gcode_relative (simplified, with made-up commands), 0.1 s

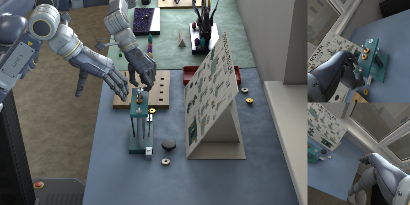R 361 -471 386, 0 0 -100, 100 0 0, 96, tips 15 -12 123, 21 106 124, 4 106 125, -13 107 122, -28 104 102. L 444 -116 166, 4 -2 -100, -71 70 -4, 15, tips 17 -26 107, 17 -68 107, 6 -43 74, -10 -41 65, -22 -40 59. Base. Camera 531 -1569 1100, -3 83 -56, 100 1 -3

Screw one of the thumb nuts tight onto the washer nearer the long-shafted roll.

T2 G91 G1 X0.3 Y0.1 Z7.7
